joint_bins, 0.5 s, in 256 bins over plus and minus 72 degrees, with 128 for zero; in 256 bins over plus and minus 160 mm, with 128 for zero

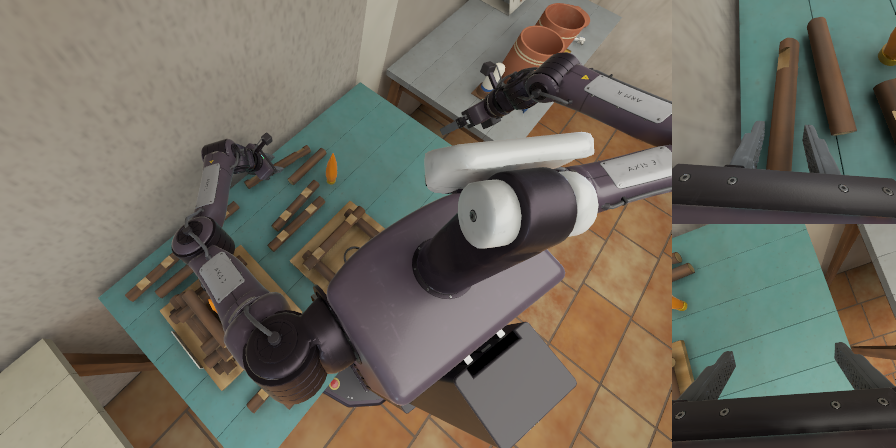R joints 51 124 -62 126 -47 12 -77, 360 -482 265, 43 5 -90, 3 -100 -4, 110. L joints 65 13 -81 43 -48 10 -154, 646 -7 52, 19 -58 -80, -98 -10 -16, 42. Torso joints 790. Base. Camera 52 187 964, 30 -25 -92, -54 -84 5

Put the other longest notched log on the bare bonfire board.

128 128 128 128 128 128 128 255 129 115 114 109 137 139 129 88 128 128 128 128
